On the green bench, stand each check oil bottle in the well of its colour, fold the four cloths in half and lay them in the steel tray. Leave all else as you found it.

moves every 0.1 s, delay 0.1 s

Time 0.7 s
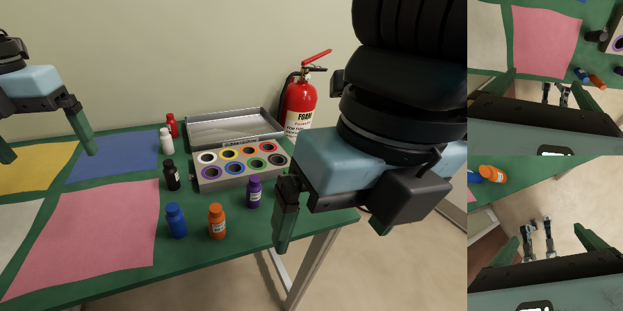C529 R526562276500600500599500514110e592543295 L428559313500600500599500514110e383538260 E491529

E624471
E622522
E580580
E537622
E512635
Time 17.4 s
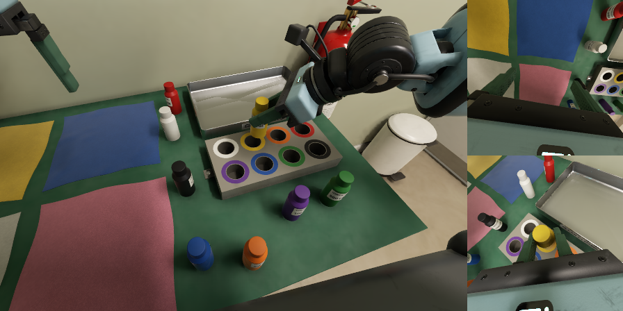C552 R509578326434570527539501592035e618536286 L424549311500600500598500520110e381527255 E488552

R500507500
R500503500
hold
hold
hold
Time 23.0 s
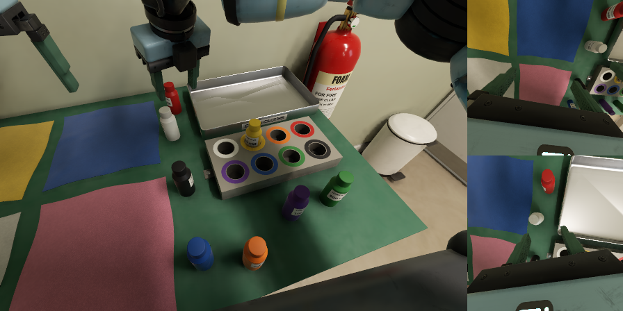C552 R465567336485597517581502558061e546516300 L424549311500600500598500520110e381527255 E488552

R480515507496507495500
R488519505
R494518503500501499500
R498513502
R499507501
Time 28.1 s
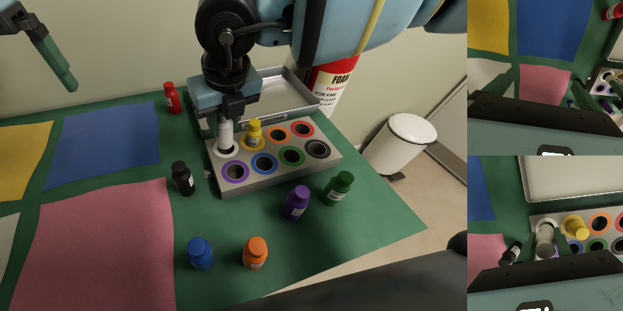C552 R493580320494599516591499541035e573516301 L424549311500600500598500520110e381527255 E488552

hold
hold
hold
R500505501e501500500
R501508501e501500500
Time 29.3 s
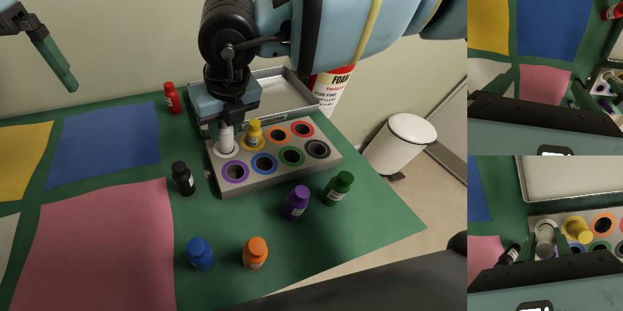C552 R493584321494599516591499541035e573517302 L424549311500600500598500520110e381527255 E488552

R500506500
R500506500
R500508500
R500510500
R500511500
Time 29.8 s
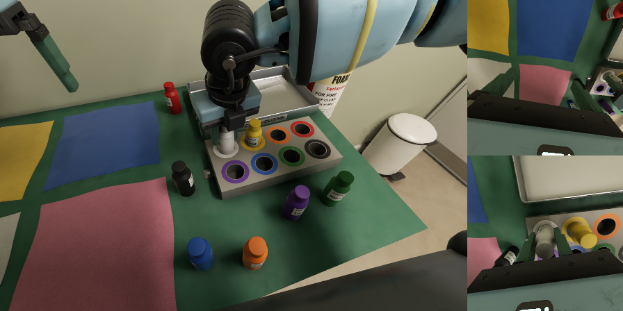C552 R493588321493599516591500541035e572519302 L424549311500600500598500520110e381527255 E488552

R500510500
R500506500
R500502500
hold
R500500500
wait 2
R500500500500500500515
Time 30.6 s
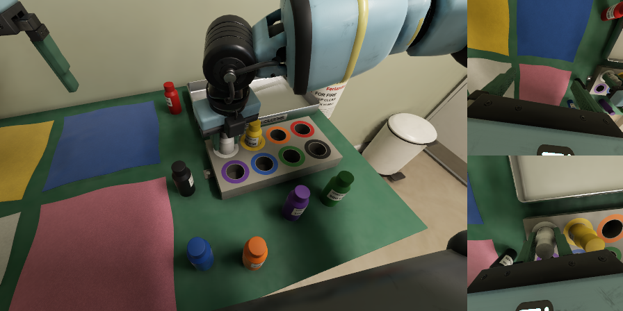C552 R493591321493599516591500541035e572520303 L424549311500600500598500520110e381527255 E488552

hold
hold
hold
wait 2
R500492500
R500484500
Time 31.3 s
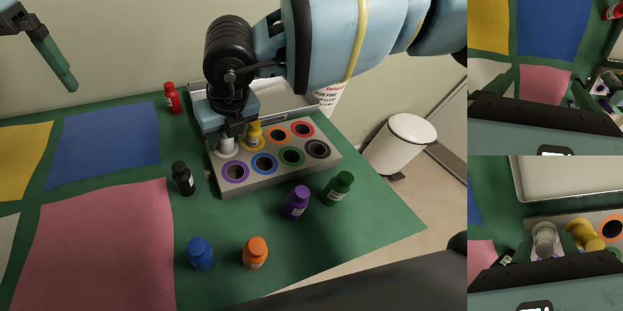C552 R493590321493599516591500541050e572520303 L424549311500600500598500520110e381527255 E488552

R500474500
R499468500e502483494
R494465507501500501500
R487469515502499502500
R478483524503498502500
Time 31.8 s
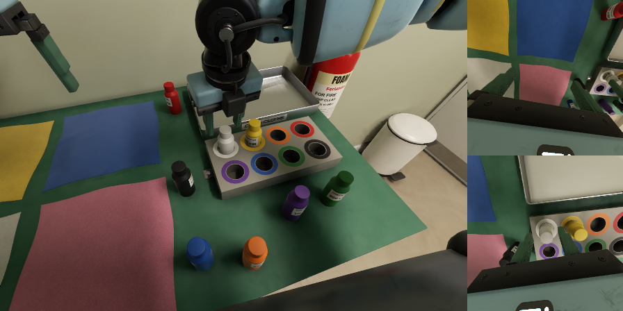C552 R490574324492598517591500541050e571513301 L424549311500600500598500520110e381527255 E488552

R472497532505497502503
R470504535506497502500
R469504535506497503503
R469504535506497503500e469510501
R469504536506496503500e466511500
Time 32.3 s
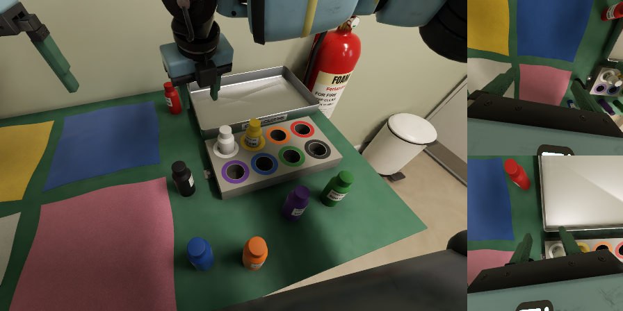C552 R475574342487596525589500546054e555518302 L424549311500600500598500520110e381527255 E488552

R469504536506496503500e467513498
R470504535506497503500
R472504532506498503503
R474504529505498503500
R480503523504498502500
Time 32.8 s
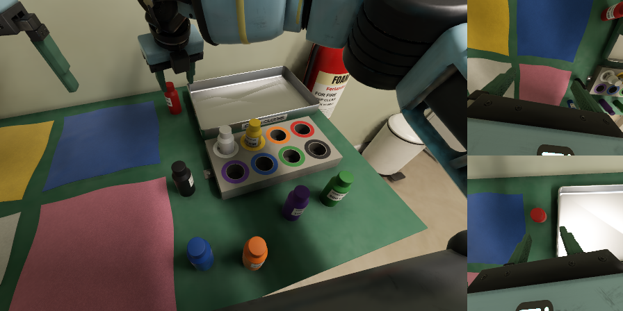C552 R459576360480592533586500551057e536526300 L424549311500600500598500520110e381527255 E488552

R486502516503498502500
R492501510
R495500506502500501500
R497500503
hold
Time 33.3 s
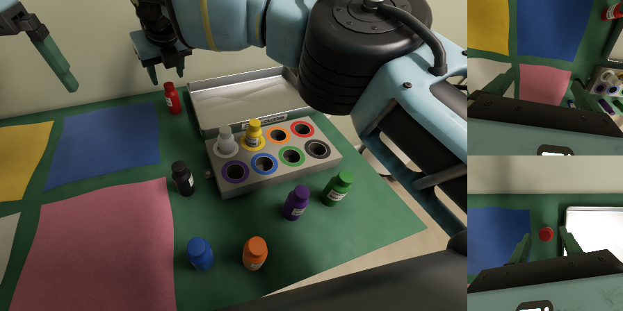C552 R455576365478591536585500553057e528529298 L424549311500600500598500520110e381527255 E488552

hold
hold
R499506501
R497513502
R497518501
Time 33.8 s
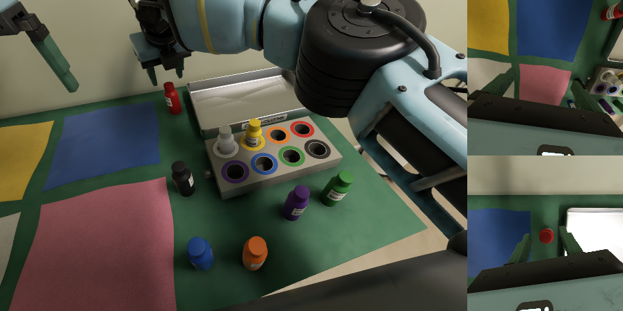C552 R454579365478591536585500552057e527531298 L424549311500600500598500520110e381527255 E488552

R497520501
R498521501
R499521500
R500518500
R501516500
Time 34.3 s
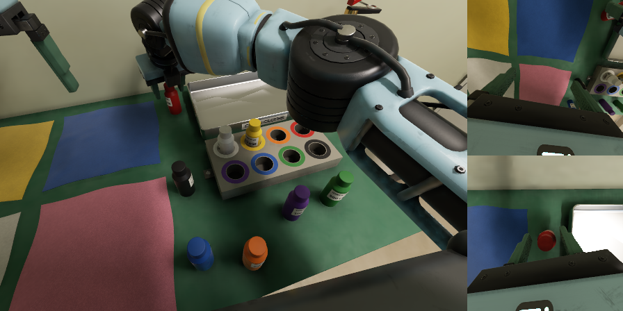C552 R453590365478591536585500552057e526537298 L424549311500600500598500520110e381527255 E488552

R500509500
R500504500
hold
R500501500
hold
hold
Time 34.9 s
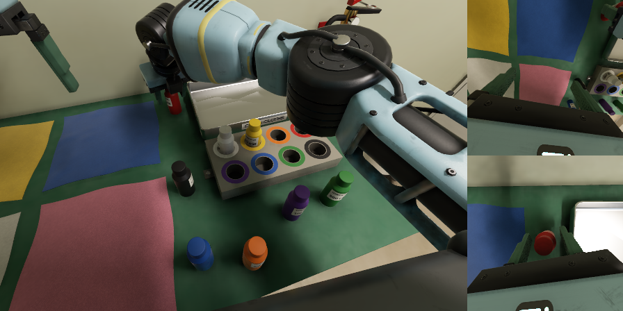C552 R453592366478591536585500552057e527538298 L424549311500600500598500520110e381527255 E488552

R500500500500500500467
hold
hold
hold
hold
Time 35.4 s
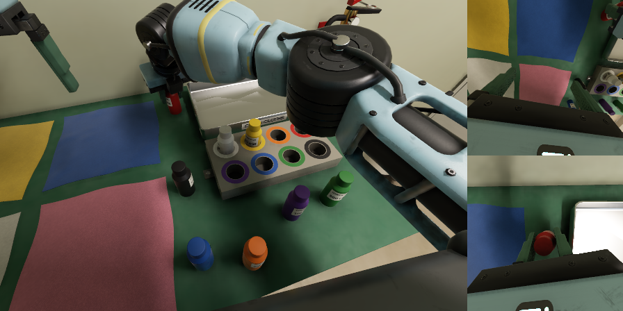C552 R453592366478591536585500552035e527538298 L424549311500600500598500520110e381527255 E488552

hold
R500492500
R500483500
R500473500
R501468499
R510467496
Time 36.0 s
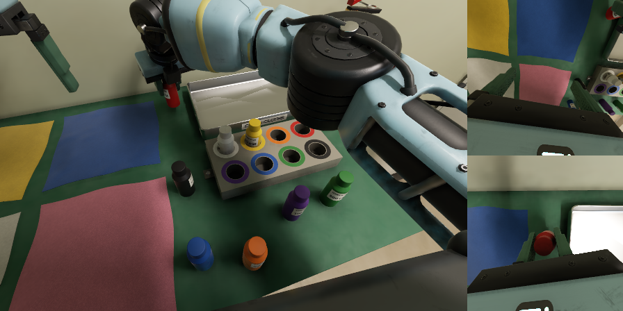C552 R454580365478591536585500552035e526533298 L424549311500600500598500520110e381527255 E488552

R521471493
R533482490500501500500
R540494487500502500500
R543500485499502500500e554483508
R543501485499502500500
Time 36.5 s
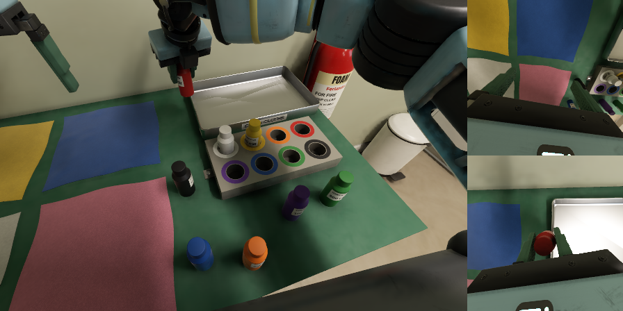C552 R473574359479590537586500550035e551522303 L424549311500600500598500520110e381527255 E488552

R544500485499502499500
R544500485499502499500
R544501485500502500500
R543501486500502500500
R543501486499502500500
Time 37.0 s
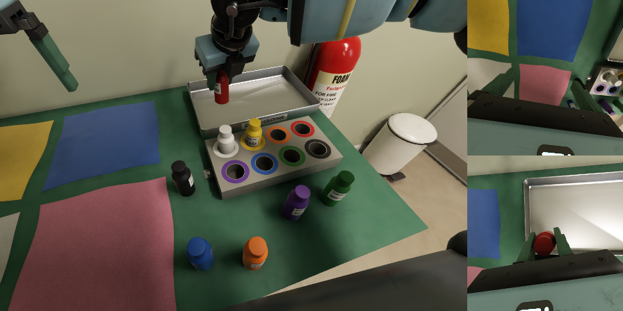C552 R496574351480590538588500547035e576518301 L424549311500600500598500520110e381527255 E488552

R543501485499502499500
R543501485500502499500e541497487
R543500486500502500500e541497484
R542500486499502500500
R543501485499503500500
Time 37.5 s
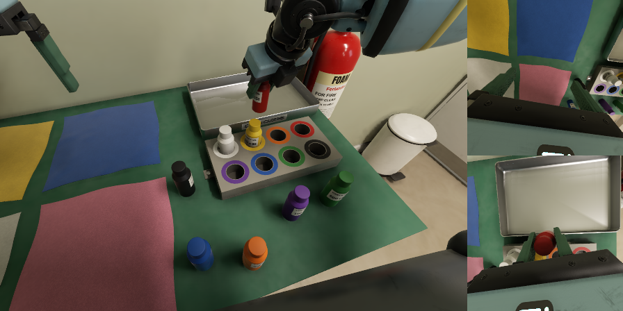C552 R519574343482591538590500544035e599517294 L424549311500600500598500520110e381527255 E488552

R542500485
R542501485500502499500
R538503487500502499500
R531507490
R519512494499501500500e516515491
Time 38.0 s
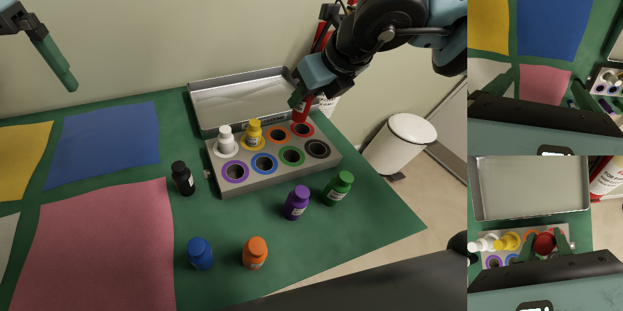C552 R537575337483590539591500541035e617522283 L424549311500600500598500520110e381527255 E488552

R508516498
R501513500
R500507500
hold
R500501500
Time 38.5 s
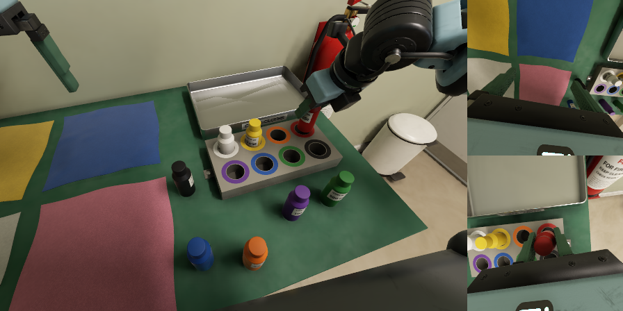C552 R539581336483591538591500540035e619526282 L424549311500600500598500520110e381527255 E488552

hold
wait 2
R499503503
R499507506
R499506505
R500502502
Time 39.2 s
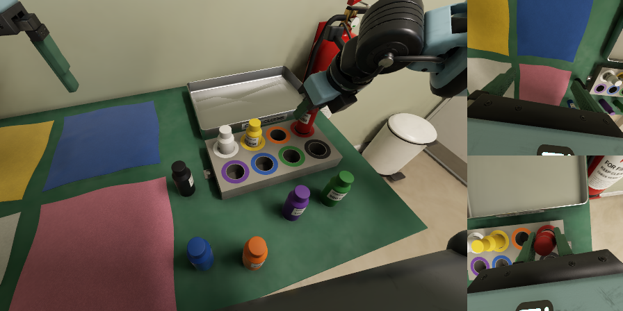C552 R539583338483591538591500540035e618527283 L424549311500600500598500520110e381527255 E488552

hold
R500500500
hold
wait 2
R500502500
R500505500
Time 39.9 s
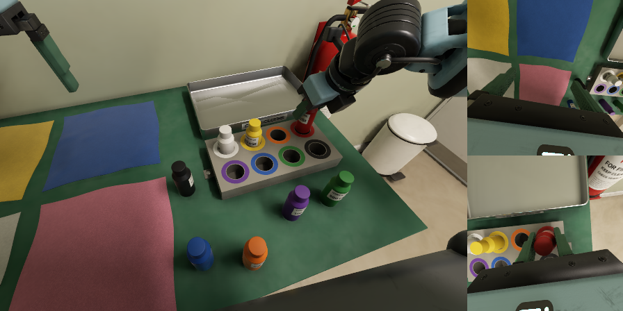C552 R539583338483591538591500540035e618527284 L424549311500600500598500520110e381527255 E488552

R500506500
R500506500
R500507500
R500509500
R500510500
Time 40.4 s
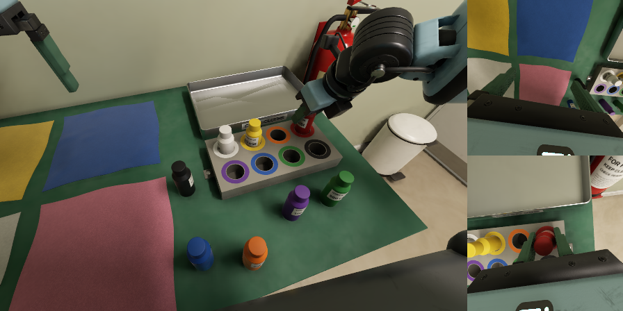C552 R539587338483591538591500540035e618529284 L424549311500600500598500520110e381527255 E488552

R500510500
R500507500
R500503500
hold
hold
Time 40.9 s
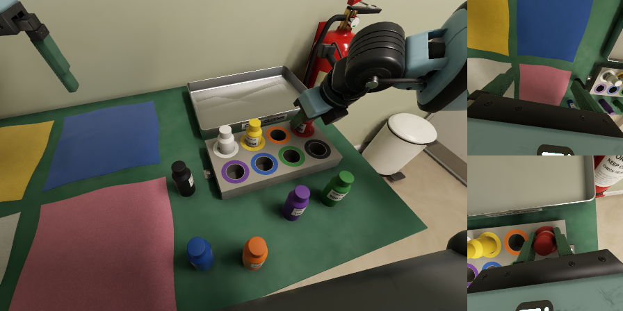C552 R539590338483591538591500540035e618530284 L424549311500600500598500520110e381527255 E488552

R500500500500500500515
hold
hold
hold
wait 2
R500492500
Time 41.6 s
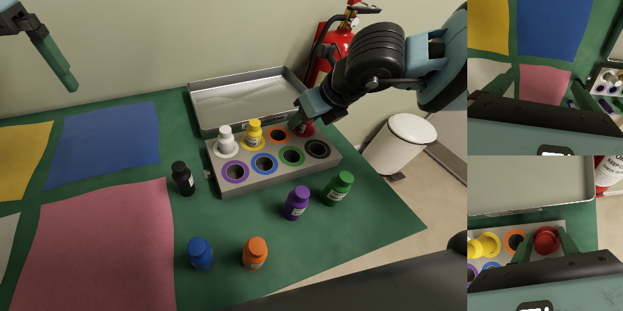C552 R539590338483591538591500540050e618530284 L424549311500600500598500520110e381527255 E488552

R500483500
R500473500
R499466499e499486497
R494463496499500499500e495481499
R486465491497499499503e487479504
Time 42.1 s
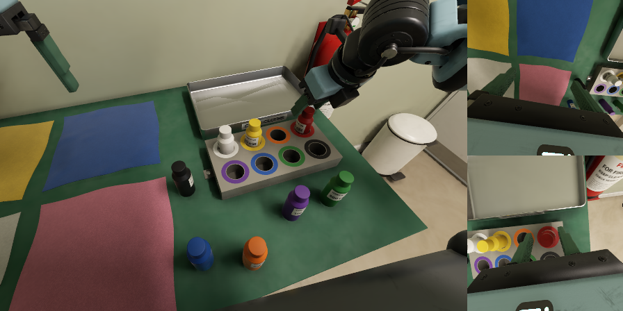C552 R538576337483591538592500540050e617524283 L424549311500600500598500520110e381527255 E488552

R474478485495499498500
R464492479493499497500
R459500476492499496500
R459501476492499496504
R459501476492499496500e459487517
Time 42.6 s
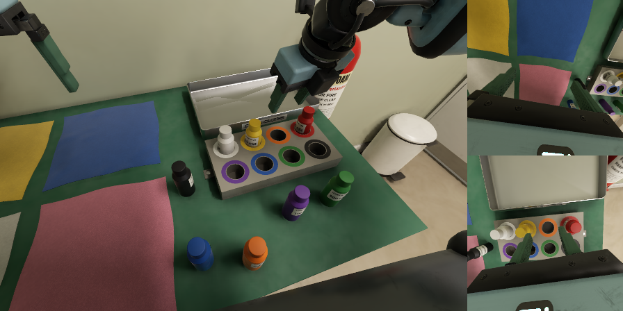C552 R520570326488596526591500542057e602516292 L424549311500600500598500520110e381527255 E488552

R460501476492498497500e459488514
R460501476492498497500e458490512
R460503476492499497500
R459505477493499497500
R459507477494499497500
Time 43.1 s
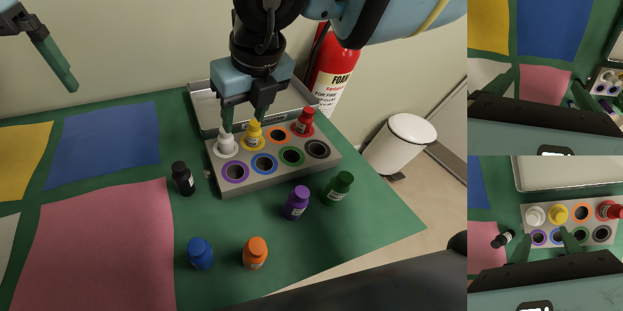C552 R498572314494599512590500544057e578512299 L424549311500600500598500520110e381527255 E488552

R460507477495499498500
R461507477495500498500e458499502
R463506479495500498500
R467505482495499498500
R475504485496499499500
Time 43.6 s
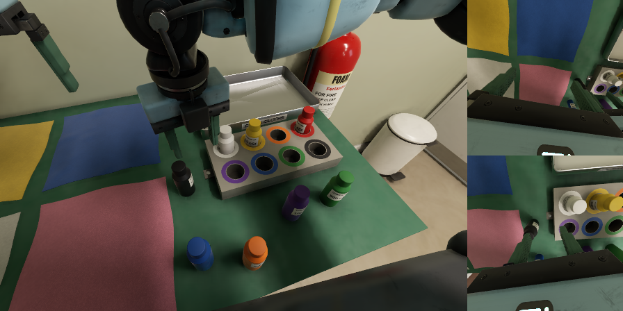C552 R478575302499600502589500545057e556513301 L424549311500600500598500520110e381527255 E488552

R482504490498500499500
R489502494499500500500
R494501497499500500500
R498501498
hold
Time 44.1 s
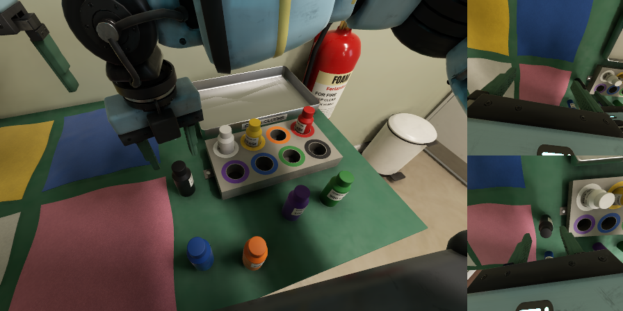C552 R472576299500600500589500545057e550514300 L424549311500600500598500520110e381527255 E488552

R500500500
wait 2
R501506499
R501513499
R501519499
R501521499e499506502
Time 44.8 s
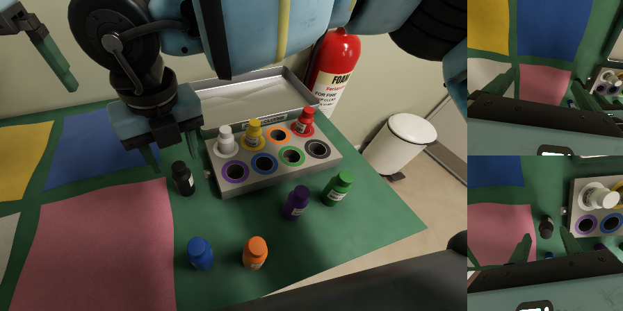C552 R472580298500600500589500545057e550516301 L424549311500600500598500520110e381527255 E488552

R501523499
R500522499
R500520500
R500516500
R500510500
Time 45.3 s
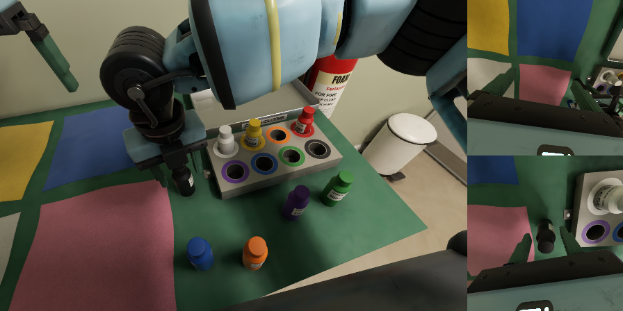C552 R473592298500600500589500545057e549521302 L424549311500600500598500520110e381527255 E488552

R500504500
hold
hold
hold
R500500500500500500467
hold
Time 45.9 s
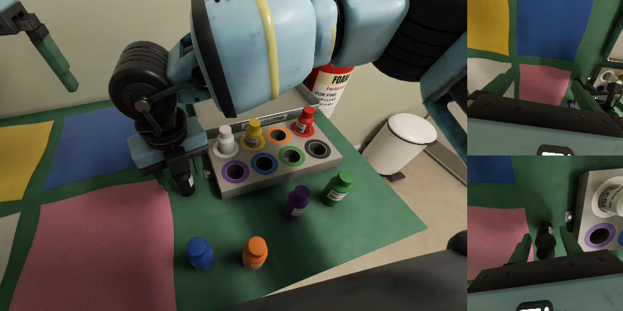C552 R473593298500600500589500545057e549522303 L424549311500600500598500520110e381527255 E488552

hold
hold
hold
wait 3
R500492500
R500484500
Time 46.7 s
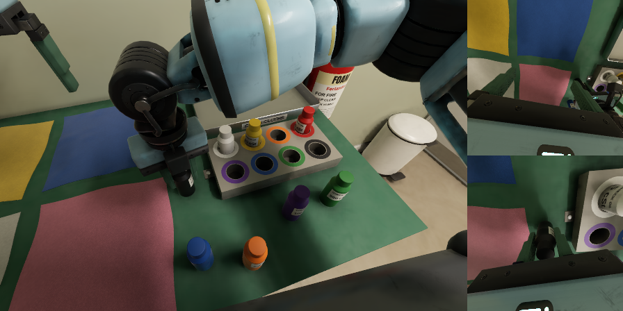C552 R473593298500600500589500545035e549521302 L424549311500600500598500520110e381527255 E488552

R500474500
R503468501
R514470504e516484497
R528479508500501500500e528485498
R538489511
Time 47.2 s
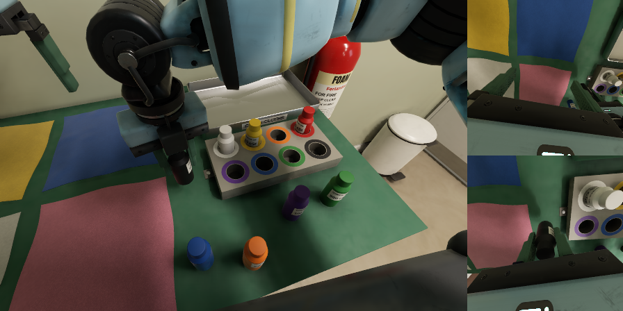C552 R477579299500600500589500545035e556514301 L424549311500600500598500520110e381527255 E488552

R542496513500501500500
R543500513500502499500
R543500513
R543500513500501500500e541503495
R543500512500502500500e540501492
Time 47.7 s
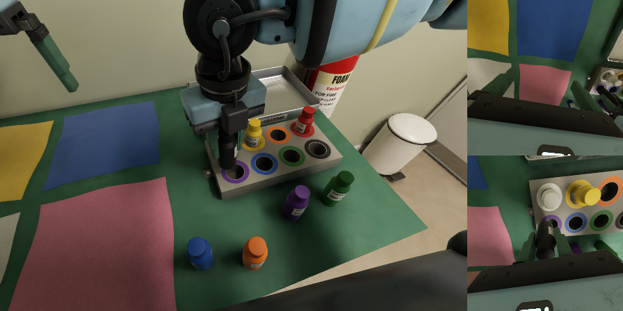C552 R502577307500600500591500542035e579515300 L424549311500600500598500520110e381527255 E488552

R543500512e540502490
R543500513499501499500
R543501513499502499500
R543501513
R543500512500501500500e536508484
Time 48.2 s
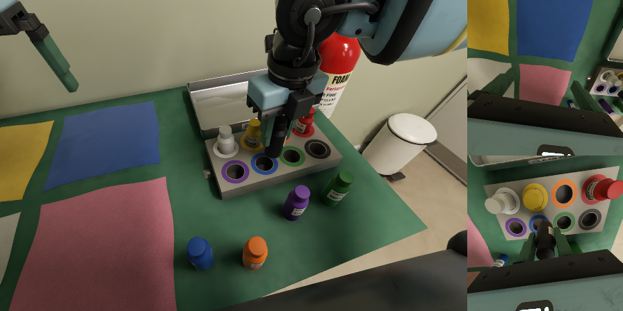C552 R523578313500600499592500540035e600519294 L424549311500600500598500520110e381527255 E488552

R542500512500502500500e533507483
R540500511e529506483
R535501510e524506485
R523505507
R512509504500501499500
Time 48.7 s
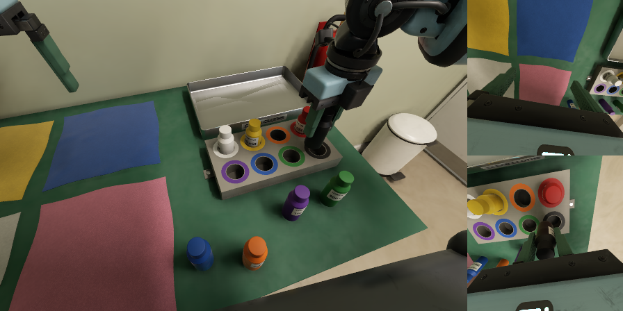C552 R543578319500600500593500538035e614522286 L424549311500600500598500520110e381527255 E488552

R505509502
R501506501
R500503500
hold
hold
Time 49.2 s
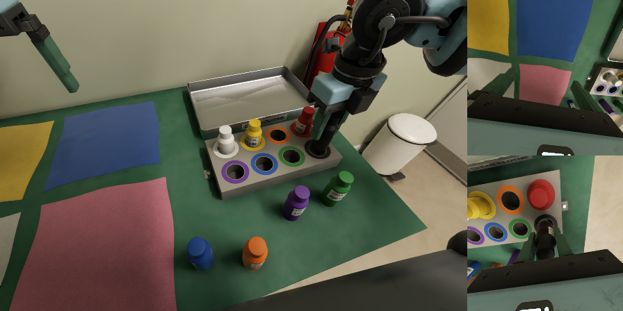C552 R545581319501600499593500537035e615524286 L424549311500600500598500520110e381527255 E488552

R500505500
R501509499
R501507499
hold
hold
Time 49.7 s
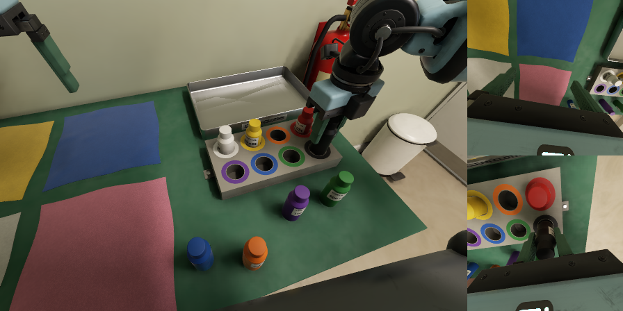C552 R546584319501600499593500537035e615525286 L424549311500600500598500520110e381527255 E488552

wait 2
R500502501
R500505501
R500506501
R500506500
R500507500
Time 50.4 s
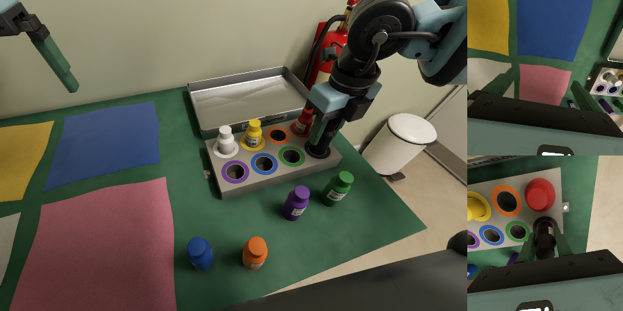C552 R546586319500600499593500537035e615526286 L424549311500600500598500520110e381527255 E488552

R500509500
R500510500
R500510500
R500507500
hold
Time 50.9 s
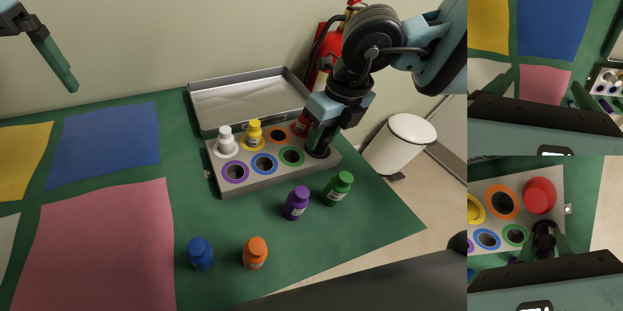C552 R545591319500600499593500537035e615528287 L424549311500600500598500520110e381527255 E488552

hold
R500500500
hold
hold
R500500500500500500515
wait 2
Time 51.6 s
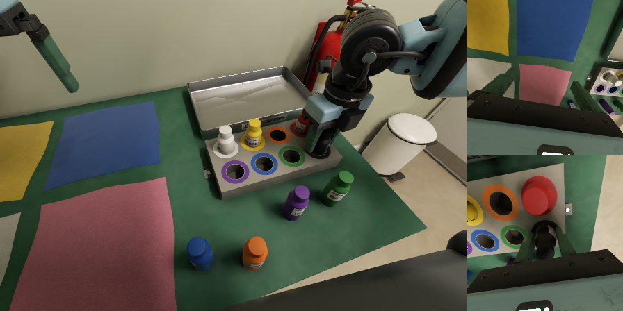C552 R545591319500600499593500537050e615528287 L424549311500600500598500520110e381527255 E488552

hold
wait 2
R500492500
R500483500
R500474500e500486496
R499468499
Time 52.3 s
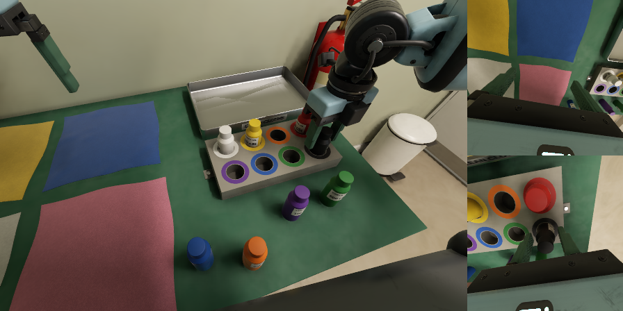C552 R546585319500600500593500537050e615525286 L424549311500600500598500520110e381527255 E488552

R497465496500498500500
R495468492500495501503
R492480488500490500500
R489492485500486500500
R486498482500484500500
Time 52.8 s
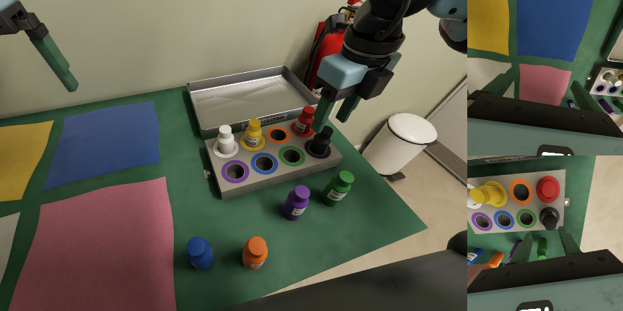C552 R541571314500600500585500552053e614520285 L424549311500600500598500520110e381527255 E488552

R486500481500484500500
R486500481500484500500e493494503
R485500481500484500503
R485500480500484500500
R486500480500484500500
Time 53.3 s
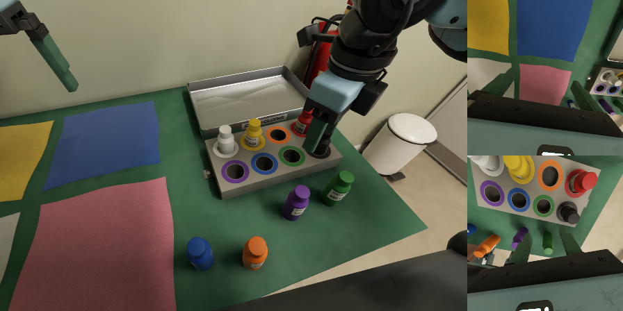C552 R534571304500600500568500573056e610518287 L424549311500600500598500520110e381527255 E488552

R486500481500484500500
R486500481499484500500
R486500480499484500500
R486500481500484500503
R486500481500484500500
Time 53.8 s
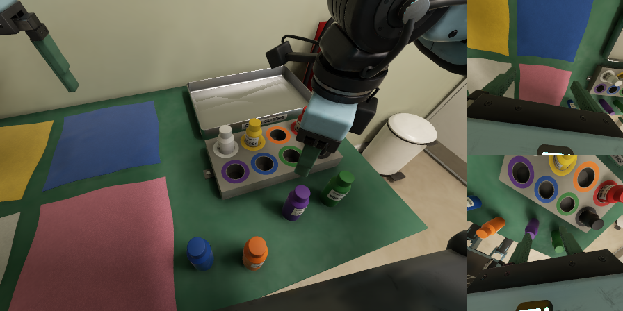C552 R527571293501600500543500590059e604516291 L424549311500600500598500520110e381527255 E488552

R485501480500484501500
R483502478500484501500
R481503474500484500500
R478505470500485500500
R475507467500486500500e466493511
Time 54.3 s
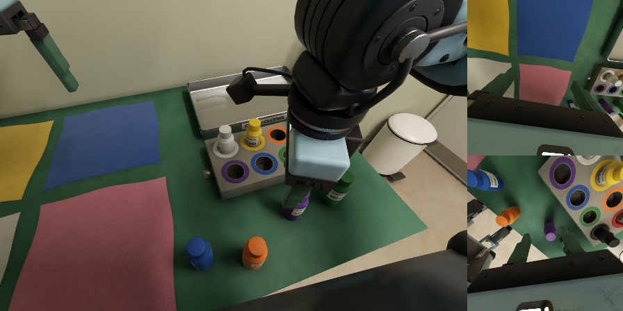C552 R517573280500600500514500599059e593515296 L424549311500600500598500520110e381527255 E488552

R476507467500487500500e463491509
R478506470499489500500e465493507
R483505477499491500500
R488503484500494500500
R492502491500496501500
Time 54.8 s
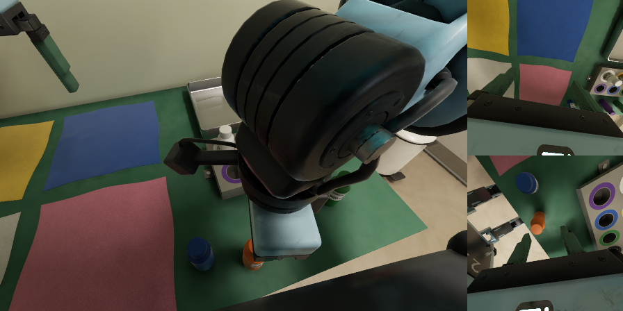C552 R506576266501600500495500600059e576512299 L424549311500600500598500520110e381527255 E488552

R496501495
R499501497
R500500499
hold
hold
hold
